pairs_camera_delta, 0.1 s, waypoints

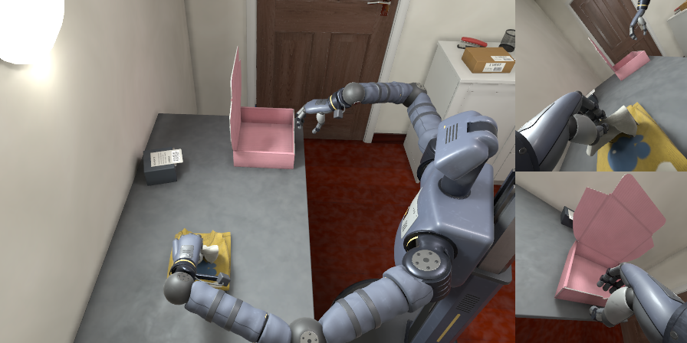R 184 -161 1465, -17 65 74, -91 -39 14, 39, tips 15 20 124, 21 74 125, 4 74 125, -13 75 122, -28 76 109. L -171 227 1137, -2 29 96, 2 96 -29, 0, tips 16 -42 123, 22 -56 126, 4 -53 125, -13 -49 122, -28 -50 110. Base. Camera 1879, 1 -71 -70

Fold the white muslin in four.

R: position x=+0 y=+0 z=+0 rotation rx=-0.2 ry=-0.7 rz=-0.3 grip=-1 thumb thumb_x=+0 thumb_y=+0 thumb_z=+0 index index_x=+0 index_y=-1 index_z=+0 middle middle_x=+0 middle_y=-1 middle_z=+0 ring ring_x=+0 ring_y=+0 ring_z=+0 little little_x=+0 little_y=+0 little_z=+0 | L: position x=-2 y=+2 z=-1 rotation rx=+0.0 ry=+0.0 rz=-0.1 grip=+1 thumb thumb_x=+1 thumb_y=-13 thumb_z=-6 index index_x=-1 index_y=+12 index_z=-5 middle middle_x=+0 middle_y=+3 middle_z=-2 ring ring_x=+0 ring_y=-1 ring_z=+0 little little_x=+0 little_y=-1 little_z=+0 | base forward=+0 left=+0 turn_left=-0.1
